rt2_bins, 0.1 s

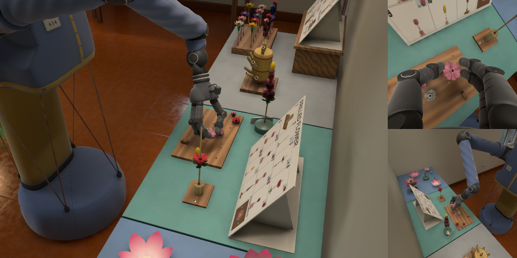R 804 -77 94, 39 -40 -83, -51 -84 17, 32, tips 0 -28 176, 15 23 177, -15 29 178. Camera 1182 -1126 981, -31 72 -62, 92 40 1

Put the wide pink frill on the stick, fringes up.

0 129 116 142 128 128 136 226 128 128 128 128 128 128 128 128 128
